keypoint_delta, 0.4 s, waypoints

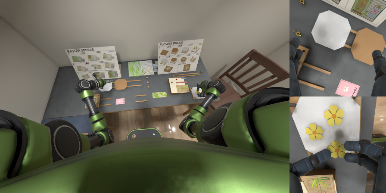R 496 804 401, 0 100 0, 8 0 -100, 21, tips 0 -20 129, 12 18 130, -12 18 130. L -353 719 437, -13 88 46, 91 -8 41, 126, tips 0 75 145, 12 -74 147, -12 -74 147. Base. Camera 851, 0 91 41, 100 0 0

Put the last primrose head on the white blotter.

R500528498500499486498499515t500503499i500498499m500498499 L500500500
